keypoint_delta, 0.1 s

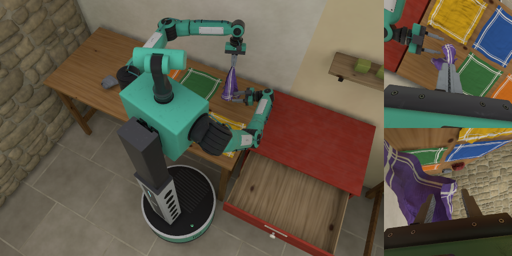R 221 1431 1097, -93 30 22, -24 0 -97, 50. L 194 1180 1140, -4 96 -26, -99 0 14, 2. Base. Camera 2385, -3 85 52, 100 4 0

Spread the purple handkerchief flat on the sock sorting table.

R488506504 L500500500505500499496500501 B500500500
